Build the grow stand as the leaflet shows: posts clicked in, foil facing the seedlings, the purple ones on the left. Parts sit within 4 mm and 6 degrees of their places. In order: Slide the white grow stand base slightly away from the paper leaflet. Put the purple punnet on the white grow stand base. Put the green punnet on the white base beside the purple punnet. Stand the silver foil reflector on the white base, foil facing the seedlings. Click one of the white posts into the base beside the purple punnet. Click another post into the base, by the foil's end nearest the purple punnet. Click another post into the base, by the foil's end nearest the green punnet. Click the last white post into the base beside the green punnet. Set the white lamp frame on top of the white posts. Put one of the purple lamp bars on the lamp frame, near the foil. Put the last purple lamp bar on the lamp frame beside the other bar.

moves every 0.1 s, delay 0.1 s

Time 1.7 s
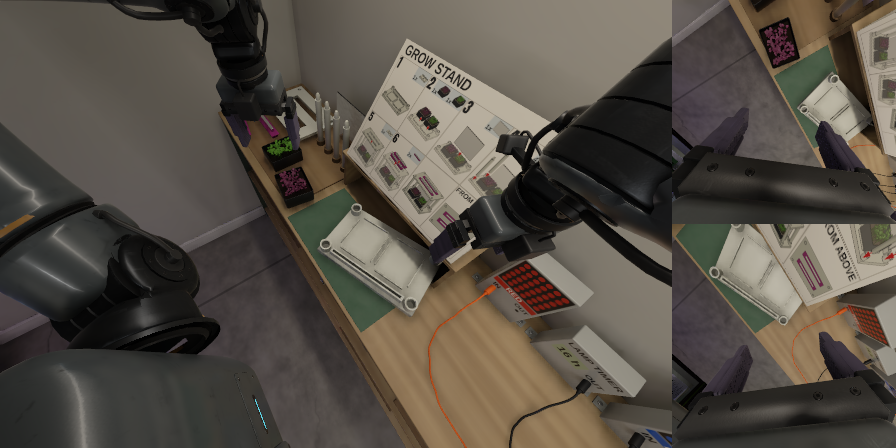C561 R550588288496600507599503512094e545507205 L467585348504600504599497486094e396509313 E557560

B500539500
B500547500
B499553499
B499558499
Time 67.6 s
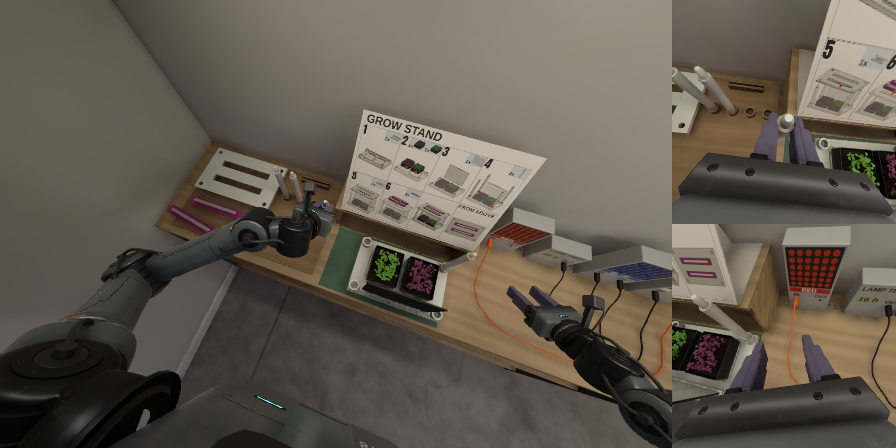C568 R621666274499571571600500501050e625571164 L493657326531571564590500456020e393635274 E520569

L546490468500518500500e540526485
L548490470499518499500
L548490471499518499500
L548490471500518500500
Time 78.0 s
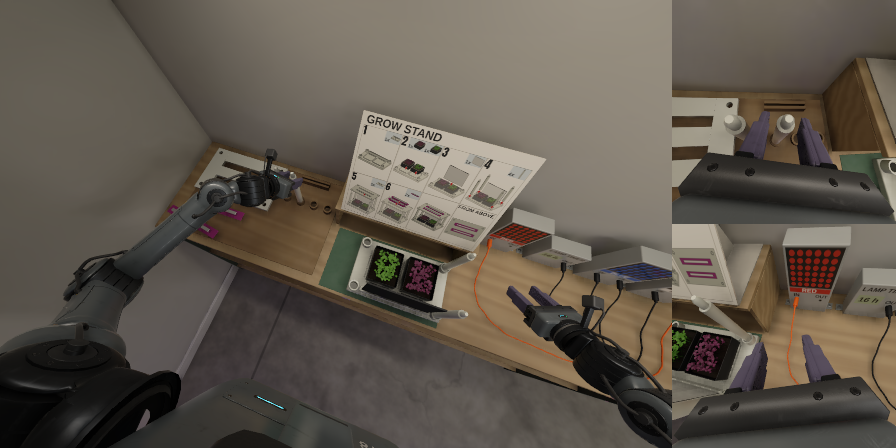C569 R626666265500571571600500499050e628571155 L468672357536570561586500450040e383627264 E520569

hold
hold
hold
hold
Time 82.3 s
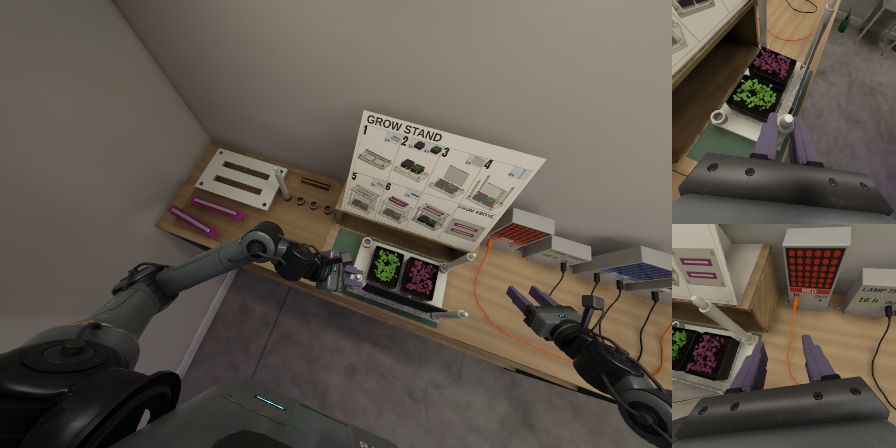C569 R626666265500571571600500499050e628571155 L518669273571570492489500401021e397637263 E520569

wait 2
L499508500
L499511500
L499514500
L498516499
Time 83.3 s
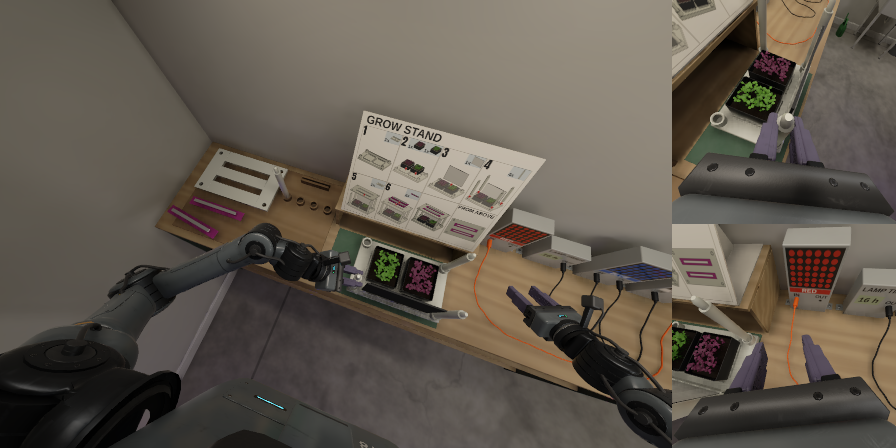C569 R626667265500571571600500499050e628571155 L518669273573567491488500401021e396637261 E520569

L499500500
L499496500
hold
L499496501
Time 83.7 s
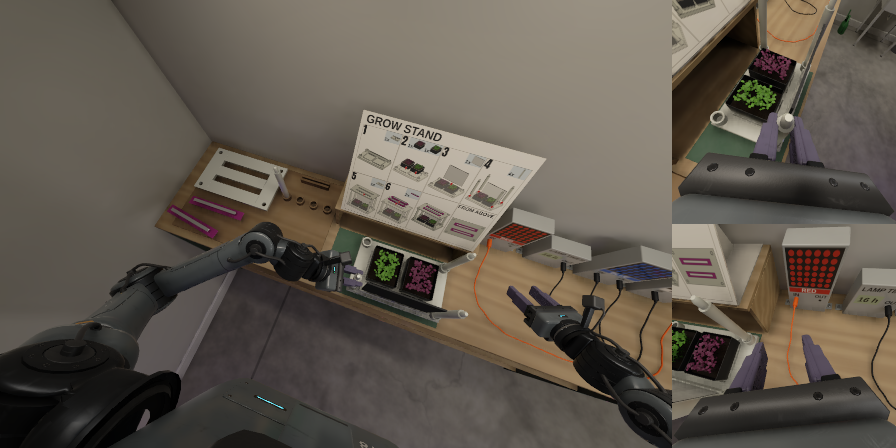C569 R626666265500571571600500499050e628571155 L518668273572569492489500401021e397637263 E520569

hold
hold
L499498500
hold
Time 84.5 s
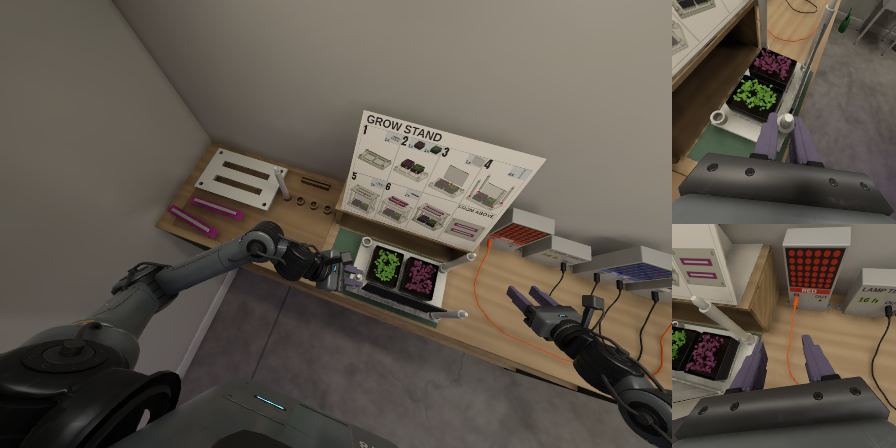C569 R626666265500571571600500499050e628571155 L518669273572569492489500401021e397637263 E520569

hold
hold
hold
hold
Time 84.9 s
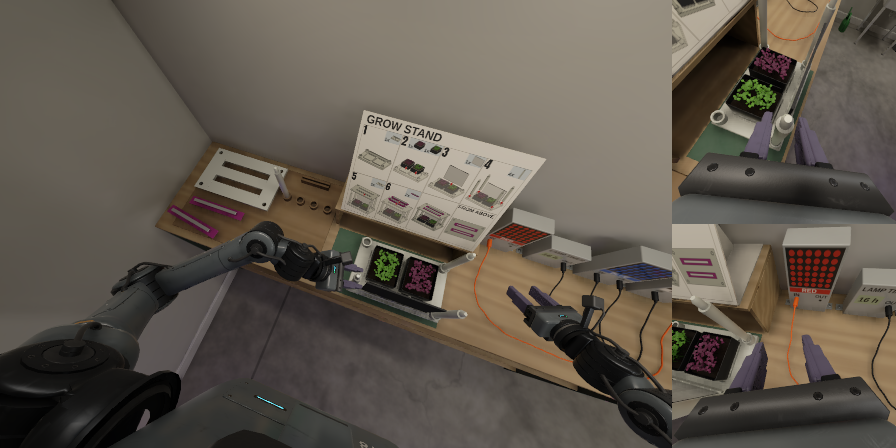C569 R626666265500571571600500499050e628571155 L518669273571570492489500401034e397637263 E520569

hold
hold
L494493501e496498500
L487486502e490494502
L482486504
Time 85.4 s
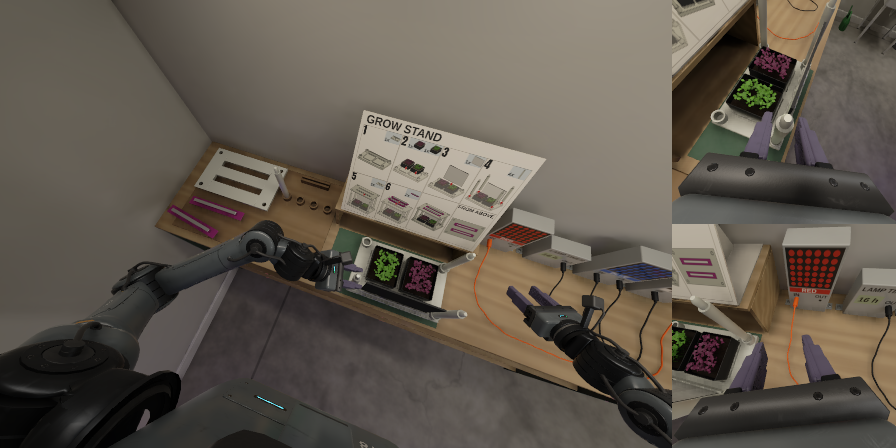C569 R626666265500571571600500499050e628571155 L516667273571570492489500401034e395636263 E520569

L480488509500498500500
L477494521500493500500
L474499533500489500500
L471502542500486501500
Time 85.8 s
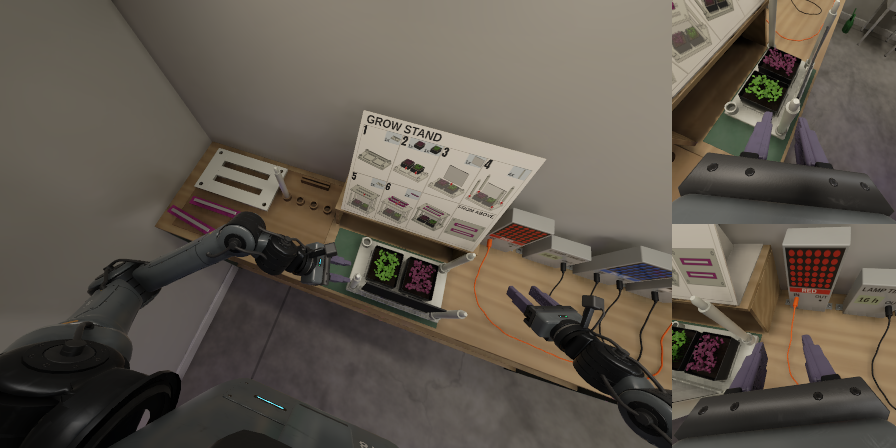C569 R626666265500571571600500499050e628571155 L506663281571570497496500400034e385629263 E520569

L471504545500484501507
L470504545500482501500
L469503544500482500500e482488490
L468502543500482500500e484490490
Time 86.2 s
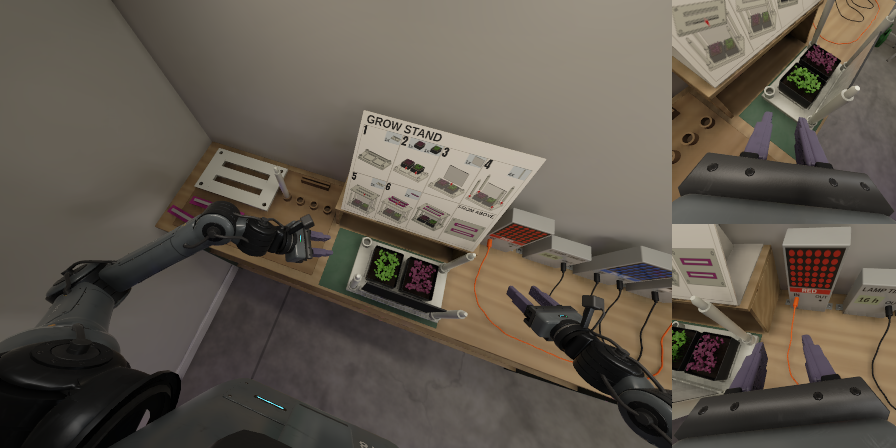C569 R626666265500571571600500499050e628571155 L493664300569571515521500402039e376623260 E520569

L469502541500482500500
L468502541500482500500
L467502540500482501500
L466501540501482501500
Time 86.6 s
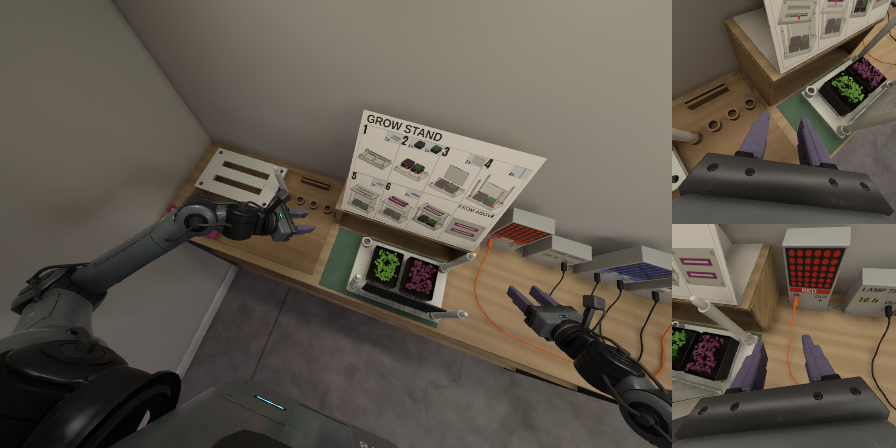C568 R621666274499571571600500501050e625572164 L473665325561571534549499413041e366618262 E520569

L467501539501482500500
L466502538500482500500
L466501538500482500500e499500497
L466501538501482500500
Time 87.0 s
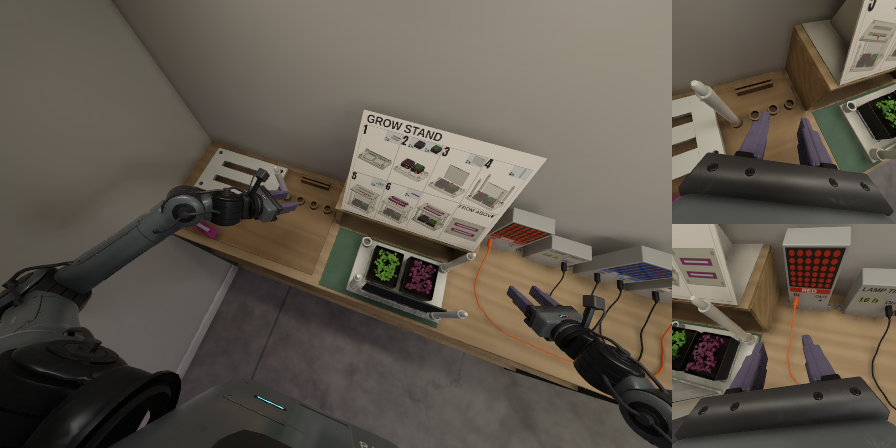C568 R621666274499571571600500501050e625571164 L457666343550571550571500429041e364616261 E520569

L468502535501482500500
L473501528500486500500
L480500520500490500500
L489500511
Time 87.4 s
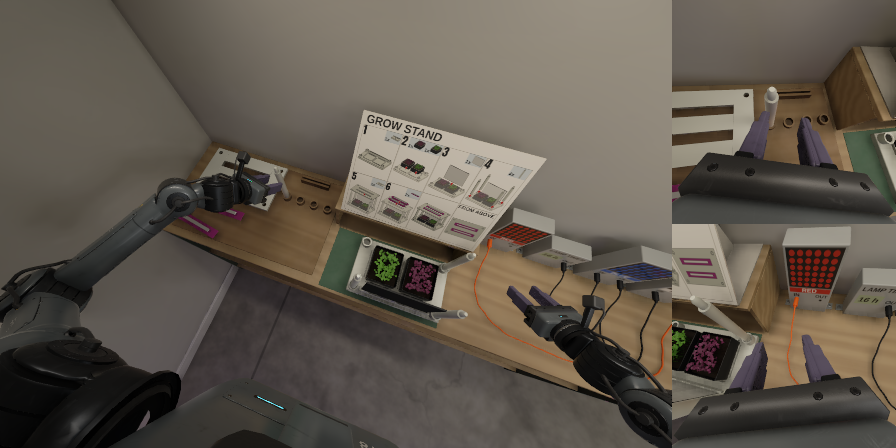C569 R626666265500571571600500499050e628571155 L451666351538571559585500447041e369616257 E520569

L497500503501498500500
hold
L501500500500500500500
hold
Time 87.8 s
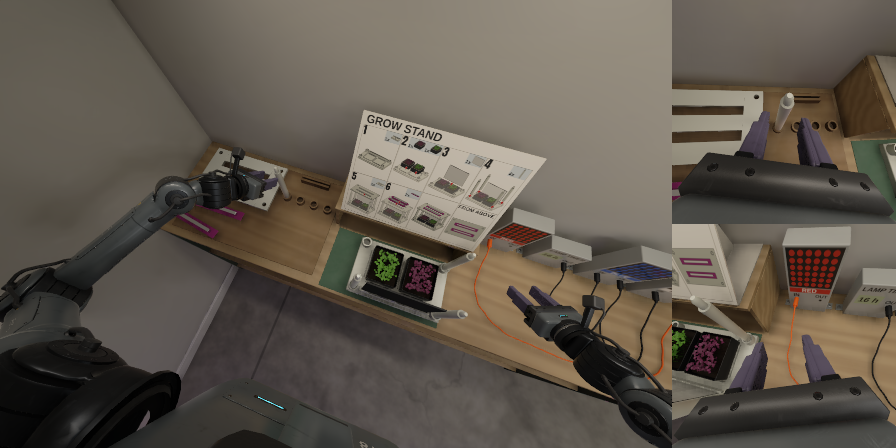C569 R626666265500571571600500499050e628571155 L449666353536570561586500450041e369616257 E520569

hold
L504504505
L507509511
L510511515
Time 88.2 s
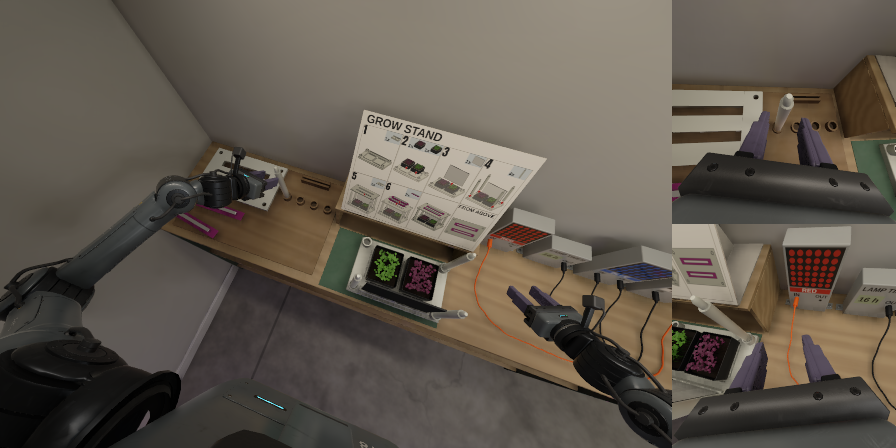C569 R626666265500571571600500499050e628571155 L450667355536571561586500449041e371618258 E520569

L509511515
L508509512
L506507509
L503504505
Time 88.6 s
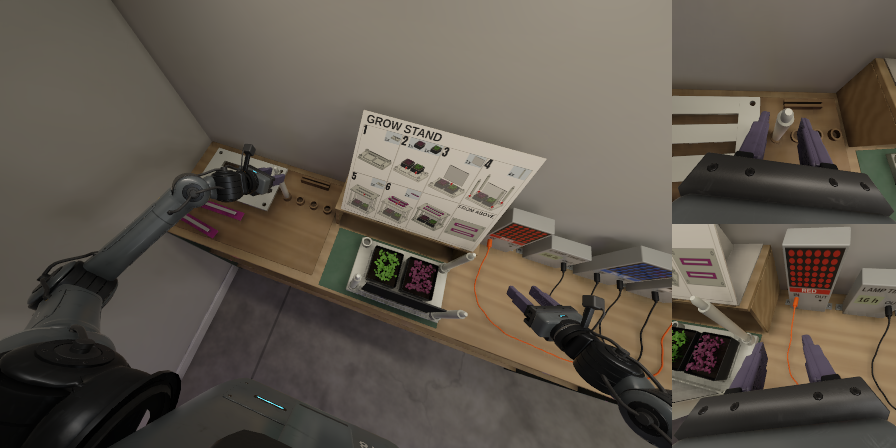C569 R626666265500571571600500499050e628571155 L454672360536571561586500449041e377622262 E520569

hold
L500500500
L500500500500500500460
hold
hold
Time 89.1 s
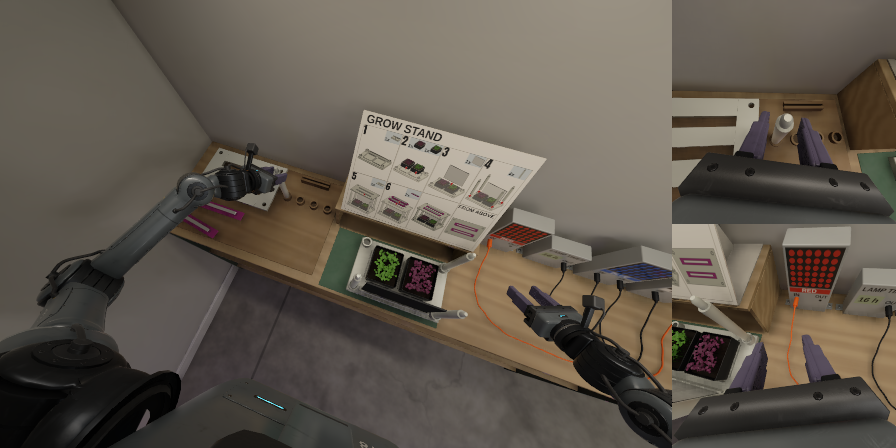C569 R626666265500571571600500499050e628571155 L454672361536571561586500449041e377623262 E520569

hold
hold
hold
hold
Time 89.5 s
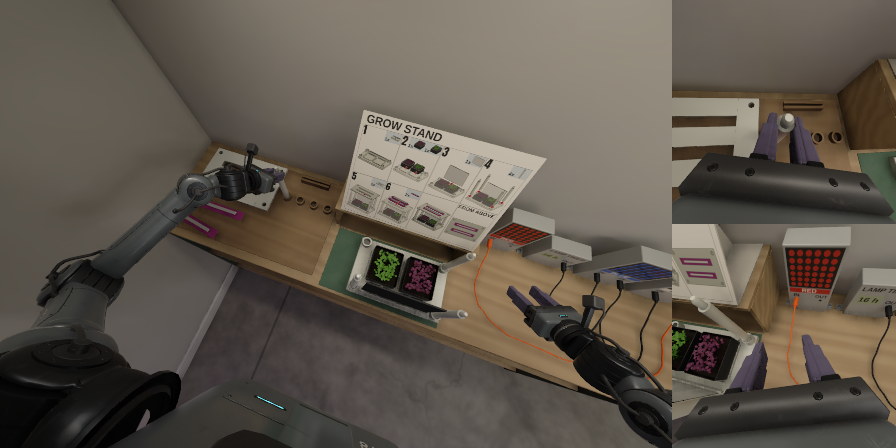C569 R626666265500571571600500499050e628571155 L454672361536571561586500449021e377623262 E520569

hold
L500491500
L500482500
L502479498e499496504
L506480494e500498502
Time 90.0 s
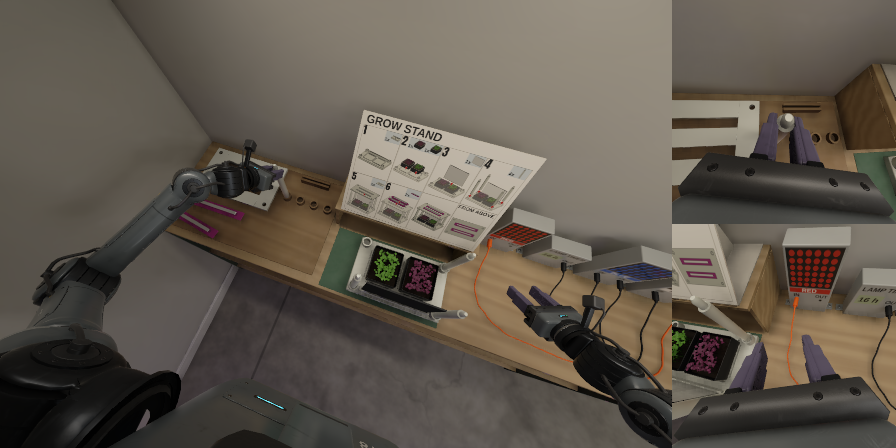C569 R626666265500571571600500499050e628571155 L455666361536571561586500449021e376621263 E520569

L515484485e502501501
L524487476500499500500e504505499
L531492469e508510497
L534496465500499500500e511513496
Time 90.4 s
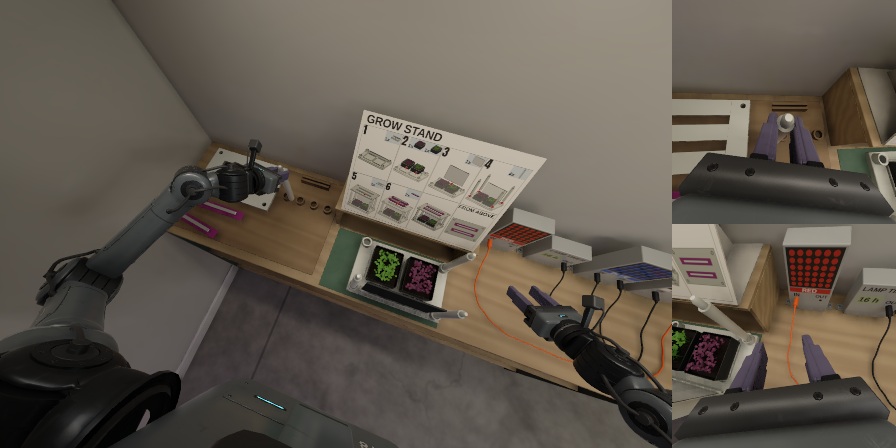C568 R621667274499571571600500501050e625572164 L458661357534571562588500452021e373624267 E520569

L535498464e514516495
L535499464500499500500
L535499464
L536499464500499500500
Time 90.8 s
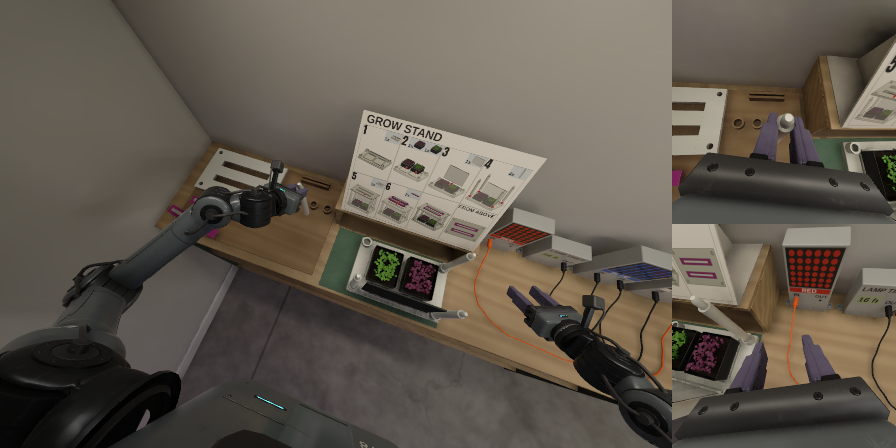C568 R621667274499571571600500501050e625572164 L474660341533571563588500453021e380631265 E520569

L536499465
L538499467500499499500
L541498471500499499500
L543498477500498500500
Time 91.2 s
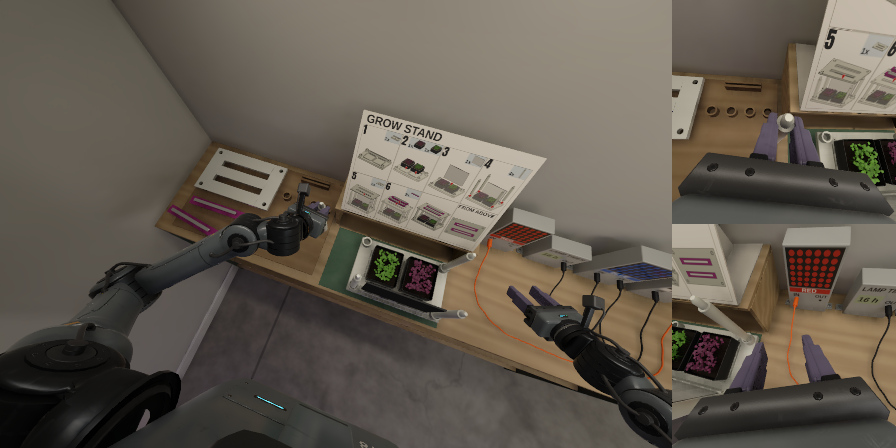C568 R621667274499571571600500501050e625572164 L491659326532570563589500455021e387633271 E520569

L546500483500498500500
L548501486500498500500
L549503489499498500500
L547504493499498500500
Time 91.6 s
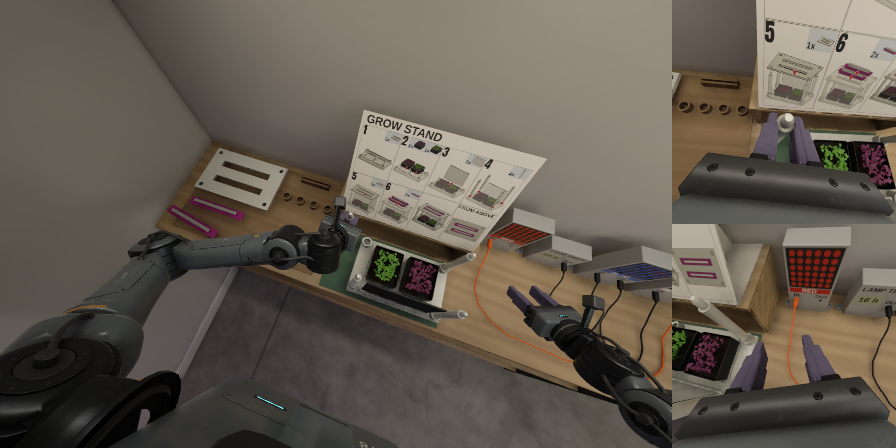C568 R621667274499571571600500501050e625572164 L512659321529571565591500458021e406632287 E520569

L538505495
L526504497
L513503498500500500500
hold
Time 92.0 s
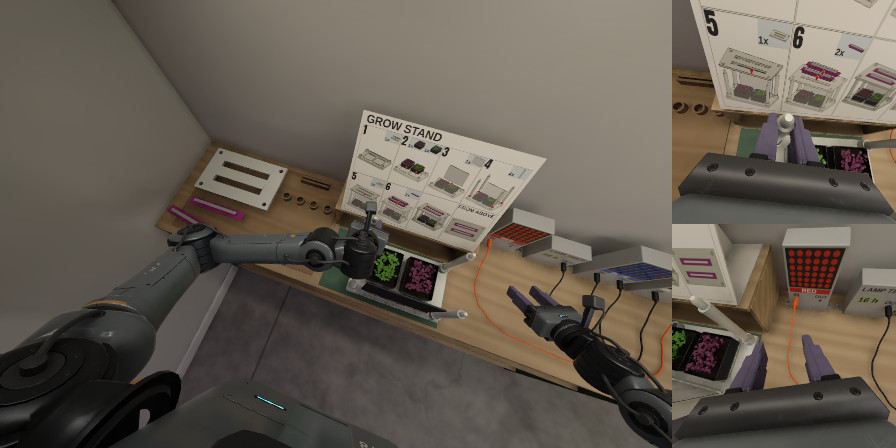C568 R621667274499571571600500501050e625572164 L525661319528571565591500460021e419632291 E520569

hold
hold
L500504500500499500500
L500509500
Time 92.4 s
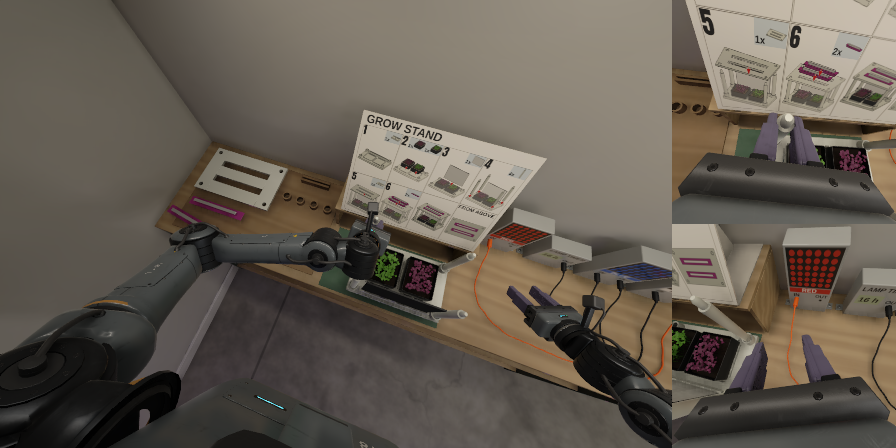C568 R621667274499571571600500501050e625572164 L525662319528571565592500460021e420631291 E520569

L500511500
L499513500
L500513500
L500511500
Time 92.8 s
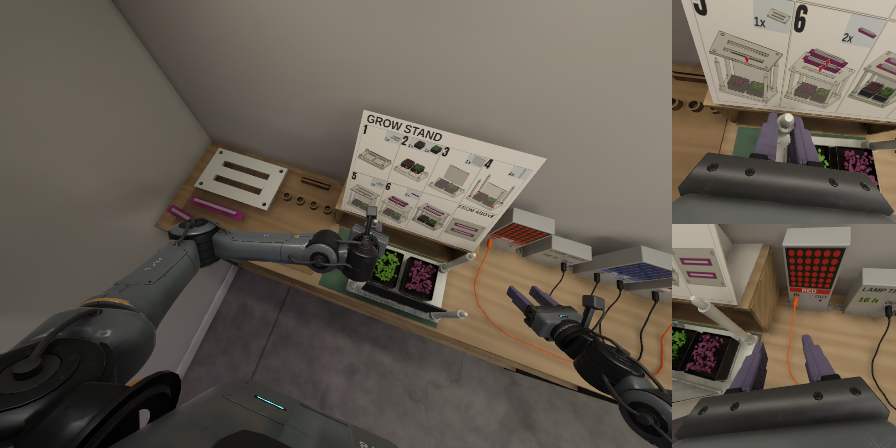C568 R621667274499571571600500501050e625572164 L525667319528571565592500460021e419629294 E520569

L500509500
L500506500
hold
hold
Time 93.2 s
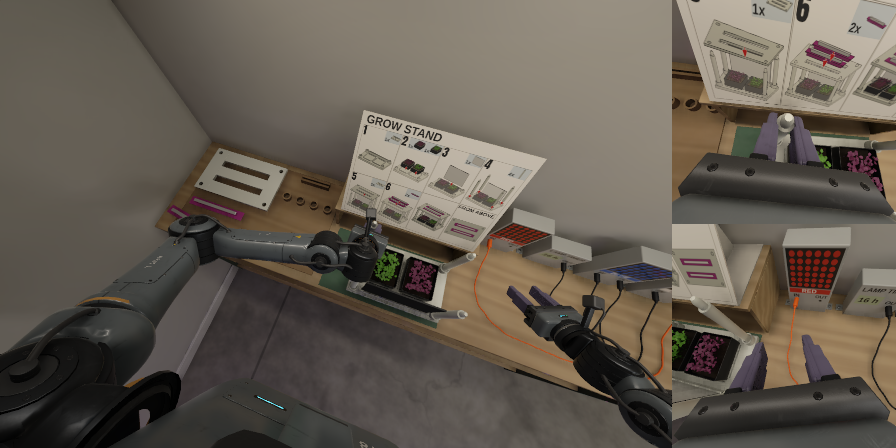C569 R626666265500571571600500499050e628571155 L530669312529570565591500459021e425627289 E520569

L499505500
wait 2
L500508499499500500500
L500510499
L499513498
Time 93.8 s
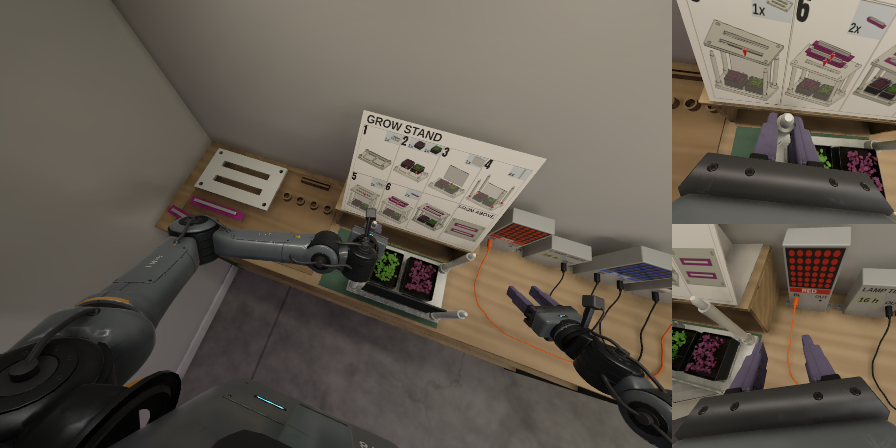C569 R626666265500571571600500499050e628571155 L530669312529570565591500459021e425627289 E520569

L499515498
L499516498
L499515498
L499510499
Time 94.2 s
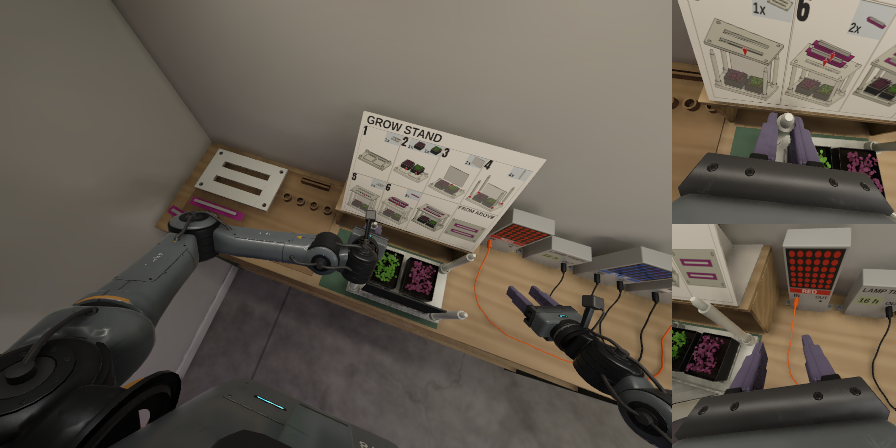C569 R626666265500571571600500499050e628571155 L531669312530569566591500459021e425626291 E520569

L499504499
L499499499
L500496500
L500495500
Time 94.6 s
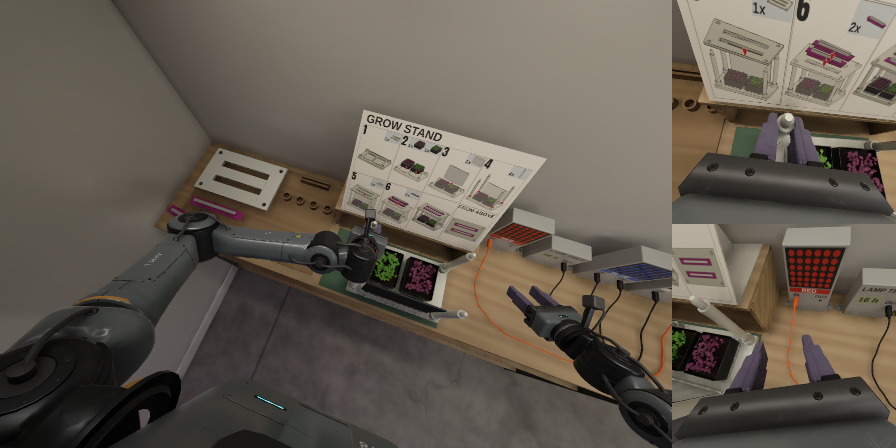C568 R621666273499571571600500501050e625572164 L525669319528570565592500460021e419628295 E520569

hold
hold
hold
L501500500
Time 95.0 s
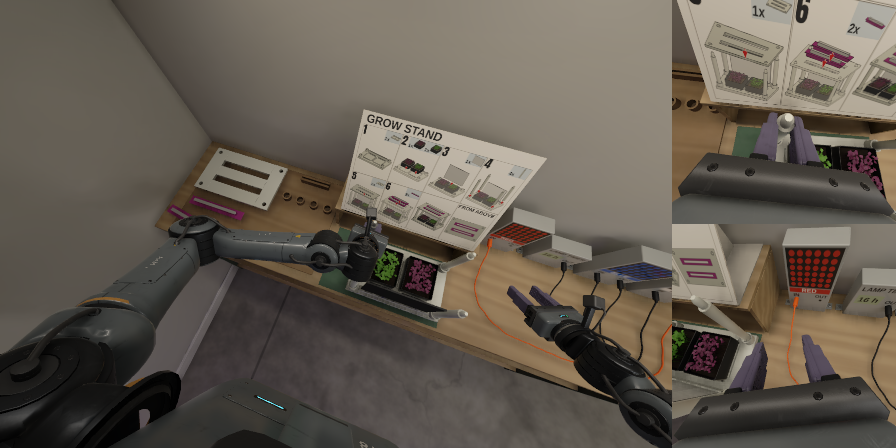C568 R621666274499571571600500501050e625571164 L525668319528571565592501460021e420628294 E520569

L500503500500500499513
hold
L500501499
hold
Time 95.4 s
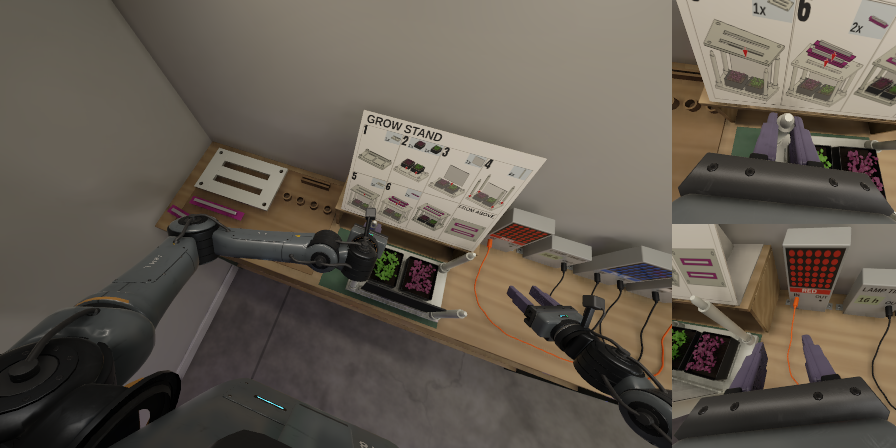C568 R621666274499571571600500501050e625572164 L525669319528570565592500460032e419628295 E520569

hold
hold
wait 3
L497493494
L494486487
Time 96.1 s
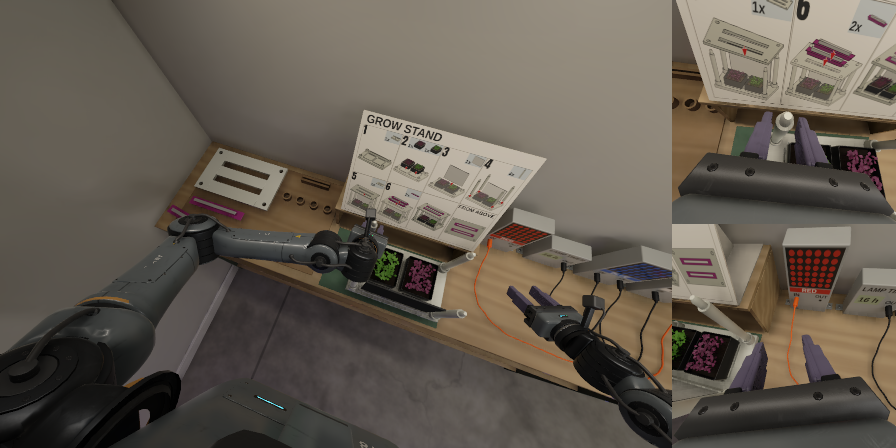C568 R621667274499571571600500501050e625572164 L524669319528571565592500460034e419628294 E520569

L491485485499499500500
L487488488499497500500
L477496495500494500500e486495501
L466503504500490501500e480490504
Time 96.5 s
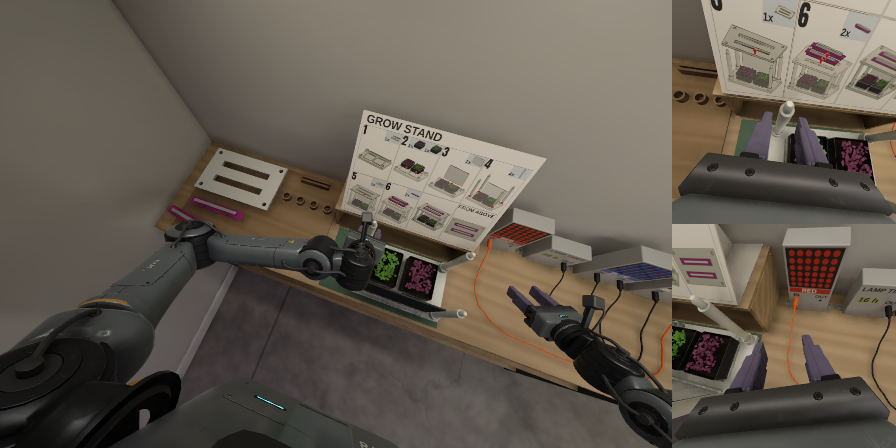C568 R621666273499571571600500501050e625571164 L519663313526571565593499463034e415629292 E520569

L458507515500486501500
L455511522500483500500
L453512527500482500500
L454513528500483500526
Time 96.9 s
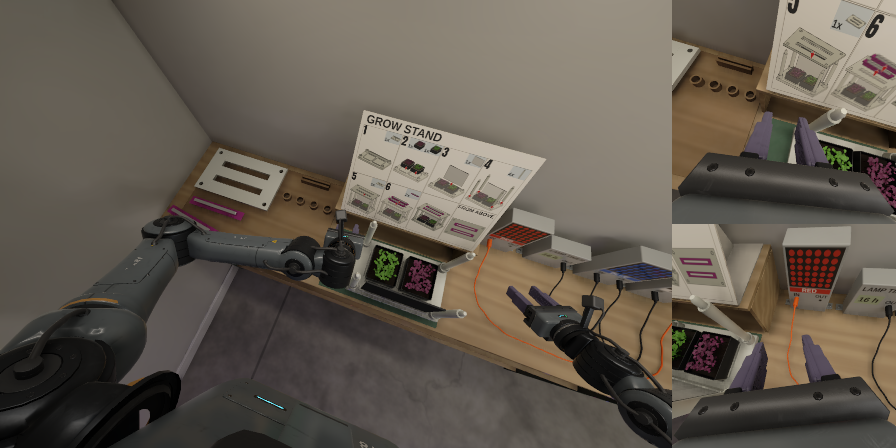C569 R626666265500571571600500499050e628571155 L506667313512571569599500483034e408624287 E520569

L455515528500483500500
L456515529500483500500
L457515530500483500500
L458516531501483501500
